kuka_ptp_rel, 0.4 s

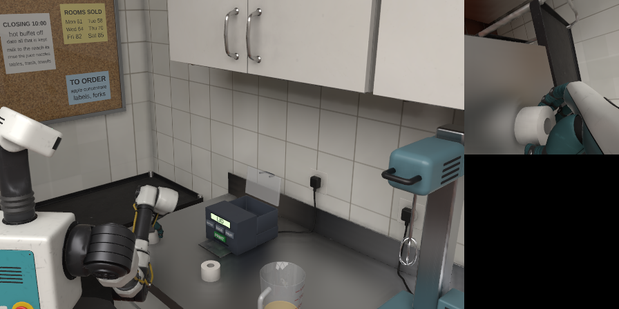R joints 42 -6 87 23 -90 -75, 639 -116 30, 45 -12 -88, 26 97 0, 52, tips 15 14 124, 21 82 125, 5 80 125, -13 75 122, -28 77 109. Torso joints 326. Camera -867 -512 840, 95 7 -32, 7 -100 0

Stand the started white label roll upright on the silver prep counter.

PTP_REL {A1 -0.06, A2 0.09, A3 -0.18, A4 0.09, A5 0.21, A6 -0.10}
GRIP(59.2)
SET_thumb({thumb_x 0.2, thumb_y -20.6, thumb_z 2.5})
SET_index({index_x 0.9, index_y 13.3, index_z 0.9})
SET_middle({middle_x -0.6, middle_y 10.4, middle_z 1.5})
SET_ring({ring_x -0.2, ring_y 6.5, ring_z 0.2})
SET_little({little_x -0.1, little_y 5.2, little_z 0.0})
